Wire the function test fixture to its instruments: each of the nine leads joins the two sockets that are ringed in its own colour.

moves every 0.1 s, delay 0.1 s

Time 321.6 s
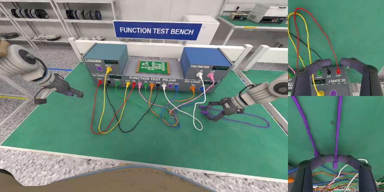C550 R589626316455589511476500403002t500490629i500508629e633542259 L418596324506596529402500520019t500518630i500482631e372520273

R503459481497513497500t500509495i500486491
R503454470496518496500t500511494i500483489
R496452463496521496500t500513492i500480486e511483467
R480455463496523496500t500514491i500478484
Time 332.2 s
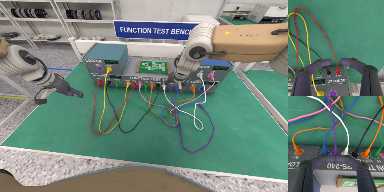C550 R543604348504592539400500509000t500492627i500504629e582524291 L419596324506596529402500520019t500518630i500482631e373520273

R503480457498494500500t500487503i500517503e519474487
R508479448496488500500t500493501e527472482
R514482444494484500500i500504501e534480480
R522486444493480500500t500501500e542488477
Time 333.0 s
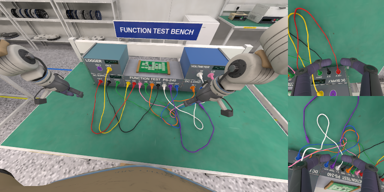C550 R558593308491596527405500468023t500480630i500519631e610511275 L418596324506596529402500520019t500518630i500482631e372520273

R555516471498493500500t500501500i500499500
R556522483500499501500
R554526494503504502500t500501500i500499500e537534455
R549529507505508502500e526532463
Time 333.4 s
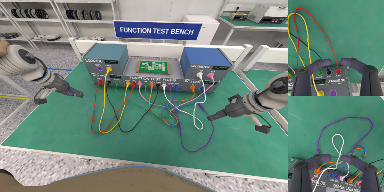C550 R580601299487596526408498461021t500481630i500519631e631522257 L418596325506596529402500520019t500518630i500482631e372520273

R541530519507511502500e516529475
R528529532510510502500e507525491
R515525541511506501500
R503520544509502501500
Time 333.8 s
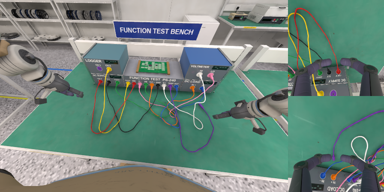C550 R593612307488593536404498472020t500481630i500518631e639534246 L418596325506596529402500520019t500518630i500482631e372520274

R495516541506499500500
R490511535504498500500
R490507527
R493502514
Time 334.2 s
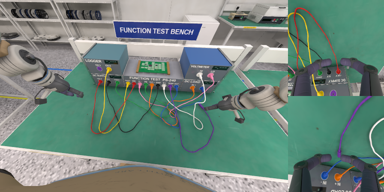C550 R593621325487589543404500472020t500481630i500518631e636538254 L418596324506596529402500520019t500518630i500482631e372520273

R497499505
R499498500
hold
hold
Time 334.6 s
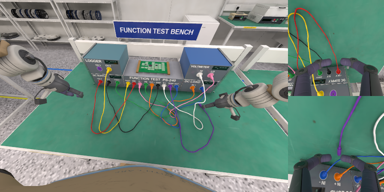C550 R592621327487589544404500472020t500481630i500518631e634539258 L418596324506596529402500520019t500518630i500482631e372520273

hold
R499499499
hold
R499498499
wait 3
R493509505500498500500
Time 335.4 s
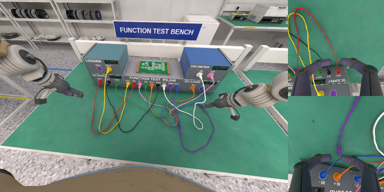C550 R592621327487589544404500472020t500481630i500518631e634539258 L418596324506596529402500520019t500518630i500482631e372520273

R488519510
R490521509501498500500
R495518504
R499509499
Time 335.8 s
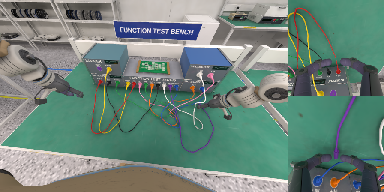C550 R588627331486589544405500470020t500481630i500518631e632542262 L418596324506596529402500520019t500518630i500482631e372520273

R500503498
hold
hold
Rt500504501i500496501
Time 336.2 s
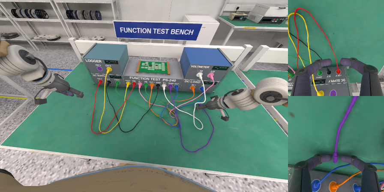C550 R588630331486588545405500469019t500482630i500517630e631543263 L418596325506596529402500520019t500518630i500482631e372520274

hold
Ri500496501
Rt500503500i500495500
Ri500495500
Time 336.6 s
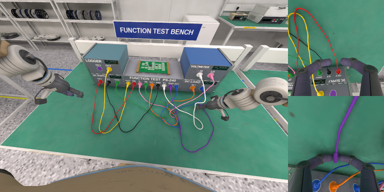C550 R588630331486588545405500469011t500486630i500513630e631543263 L418596325506596529402500520019t500518630i500482631e372520274

Rt500498500i500499500
Rt500505496i500490494
Rt500513492i500480486
Rt500518488i500474480
R501499498t500517489i500475481
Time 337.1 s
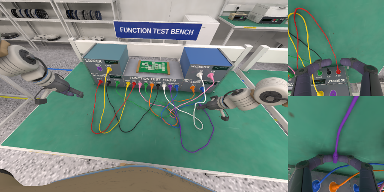C550 R588630331486588544405500469007t500487628i500511629e631544263 L418596325506596529402500520019t500518630i500482631e372520273

Rt500518488i500473480
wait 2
R500498499
R501496498
R502492492t500516489i500474481
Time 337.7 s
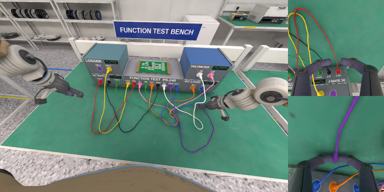C550 R588630331486589544405500469007t500487629i500511630e631543263 L418596324506596529402500520019t500518630i500482631e372520273

R505488484t500513492i500479486
R507483477499501500500t500510494i500484490e510490483 Le502500502
R509480473499503500500t500508495i500487492e511489481
R510479472498510500500t500510494i500484490e508489482
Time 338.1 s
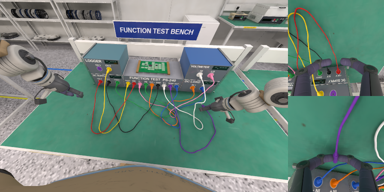C550 R590626325486589544405500470007t500487629i500511630e634541257 L418596324506596529402500520019t500518630i500482631e372520273

R510476471496517501500t500512492i500481487
R509470469495523501500t500514491i500479485
R507462468495527500500t500516489i500476482
R502454474495530500500t500517488i500474480e488462512
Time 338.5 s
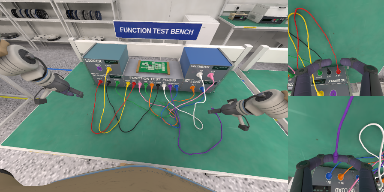C550 R594616313494590542400498491007t500487629i500511630e637536251 L418596325506596529402500520019t500518630i500482631e372520273

R497448482496531500500t500518487i500473478e476445519
R491447491498531498500e464433522
R486446497499531498500e451427518
R482452501500528498500e446434513
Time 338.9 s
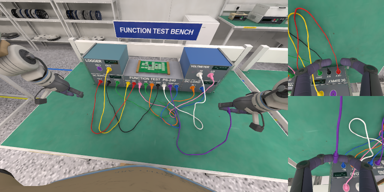C550 R594596305511592538406498533007t500487629i500511630e629516256 L418596325506596529402500520019t500518630i500482631e372520274

R480460503500524498500e448447508
R483472503500516499500e460466505
R486480503500509500500e472479501
R493489502t500516488i500474480e486490500
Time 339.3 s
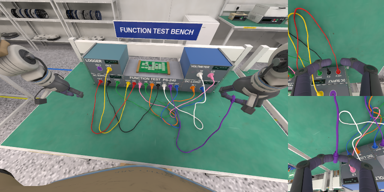C550 R587580306526591532422500562007t500487629i500511630e610494259 L418596325506596529402500520019t500518630i500482631e373520274

R498496500t500513491i500479485
Rt500510494i500484490
Rt500508496i500487492
hold
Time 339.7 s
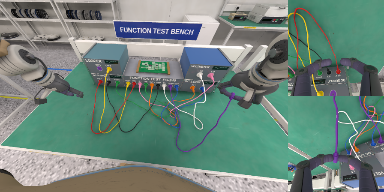C550 R585577307526591531424500565007t500487629i500511630e607491259 L418596325506596529402500520019t500518630i500482631e372520273

Rt500508495
hold
R502499499
hold
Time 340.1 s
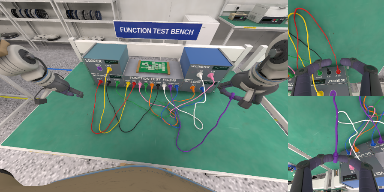C550 R585577307526591531424500564007t500487629i500511630e607491259 L418596325506596529402500520019t500518630i500482631e372520273

hold
hold
R500499498 B500500501
B500504507
B500511517
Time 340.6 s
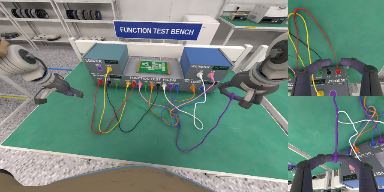C550 R585577307526591531424500564007t500487629i500511630e607491258 L418596325506596529402500520019t500518630i500482631e372520274

B499518530
B499525542
B499532553
B498539563
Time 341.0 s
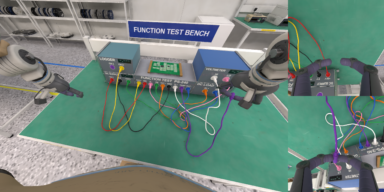C550 R585577307526592531424500564007t500487629i500511630e609491256 L418596324506596529402500520019t500518630i500482631e374520276

B497543570
B497545574
B497547578
B496548579
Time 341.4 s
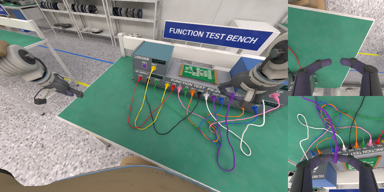C550 R585577307526591531424500564007t500487629i500511630e610491255 L418596324506596529402500520019t500518630i500482631e376520276

B496547578
B497546576
B498543571
B498538562
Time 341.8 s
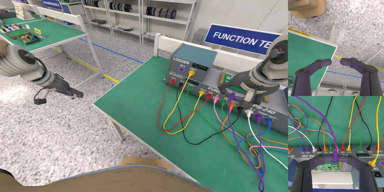C550 R585577307526591531424500565007t500487629i500511630e611491255 L418596324506596529402500520019t500518630i500482631e376520276

R502500499501500500500 B498532552
B499525542
B499519531
B499511518
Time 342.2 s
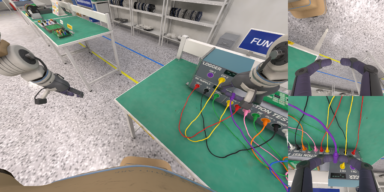C550 R585577307527591531424500565007t500487629i500511630e609491257 L419596324506595529402500520019t500518630i500482631e375520275

hold
hold
hold
hold
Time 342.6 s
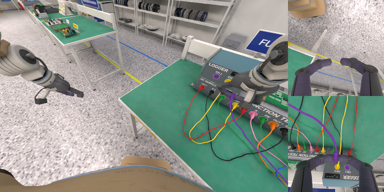C550 R585578307526591531424500565007t500487629i500511630e607491259 L419596325506596529402500520019t500518630i500482631e373520274

hold
hold
hold
hold
R501500500
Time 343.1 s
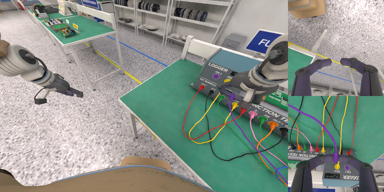C550 R585577307526591531424500564007t500487629i500511630e607491259 L418596325506596529402500520019t500518630i500482631e372520273

R501502506
R500505515
R500510526501501500500
R500514536501502499500
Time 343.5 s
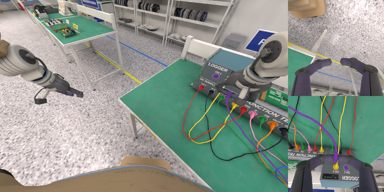C550 R585579312526591531424500565007t500487629i500511630e606492261 L418596325506596529402500520019t500518630i500482631e372520274

R500518545501504499500t500509495i500485491
R501520549502504499500t500511493i500483488e476519533
R504519547503504499500t500513492i500480486
R507516540503503499500t500515490i500477483
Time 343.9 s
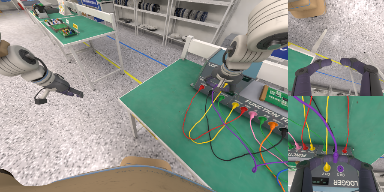C550 R585588331529591530427501569007t500487629i500511630e599499273 L418596324506596529402500520019t500518630i500482631e372520273

R510512528502502499500t500516489i500475481
R511508519t500518487i500473478
R508503509
Rt500515490i500477483
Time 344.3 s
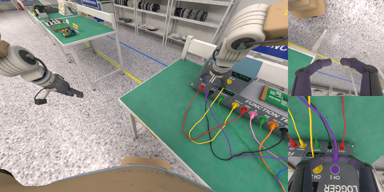C550 R589593342531590531429500571007t500487629i500511630e594506280 L418596324506596529402500520019t500518630i500482631e372520273

R501499499t500511493i500481487
Rt500508496i500486492
Ri500487492
Rt500508495
R504497502
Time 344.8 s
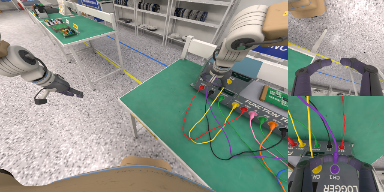C550 R589593343531590531429500570007t500487630i500511630e595506280 L418596324506596529402500520019t500518630i500482631e372521273

R508494507e501507503
R511495510500501500500e502509504
R512499510
R511500509
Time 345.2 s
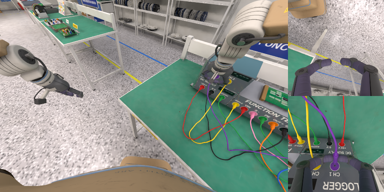C550 R592591346531590531430500571007t500487630i500511630e595508281 L418596324506596529402500520019t500518630i500482631e372521273

R510501507
R508500505
R507500504
R506499504
